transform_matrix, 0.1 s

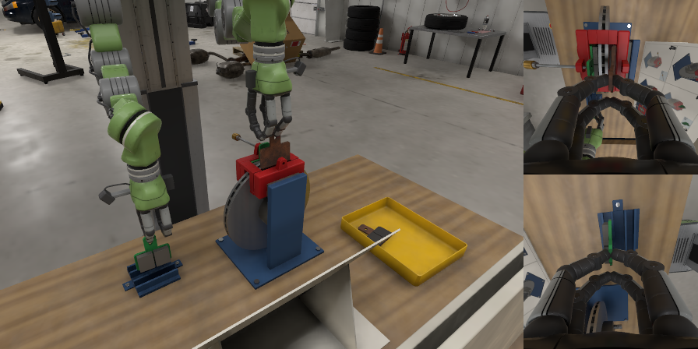R 590 -281 142, 0 0 -100, -100 7 0, 0, tips 18 -7 146, 18 7 146, -18 4 145, -18 -5 145. L 662 -32 348, 0 0 -100, 100 -1 0, 0, tips 18 7 146, 18 -7 146, -18 -5 145, -18 4 145. Base. Camera 1199 -417 640, -71 49 -51, 57 82 0
right matrix: -0.074 -0.997 0.001 0.590 -0.997 0.074 -0.002 -0.281 0.002 -0.001 -1.000 0.142; gripper: 0.000; thumb: 0.018 -0.007 0.146; index: 0.018 0.007 0.146; middle: -0.018 0.004 0.145; ring: -0.018 -0.005 0.145
left matrix: 0.006 1.000 -0.003 0.662 1.000 -0.006 0.002 -0.032 0.002 -0.003 -1.000 0.348; gripper: 0.000; thumb: 0.018 0.007 0.146; index: 0.018 -0.007 0.146; middle: -0.018 -0.005 0.145; ring: -0.018 0.004 0.145
base: 0.000 0.000 0.000

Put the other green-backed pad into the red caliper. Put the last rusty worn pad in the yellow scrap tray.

right matrix: -0.313 -0.950 0.000 0.598 -0.950 0.313 -0.001 -0.265 0.001 0.000 -1.000 0.172; thumb: 0.018 0.019 0.130; index: 0.018 -0.031 0.119; middle: -0.018 -0.031 0.119; ring: -0.018 0.030 0.120
left matrix: -0.003 1.000 0.020 0.661 1.000 0.003 0.011 -0.020 0.010 0.020 -1.000 0.374; thumb: 0.018 -0.019 0.129; index: 0.018 0.031 0.119; middle: -0.018 0.029 0.119; ring: -0.018 -0.030 0.120
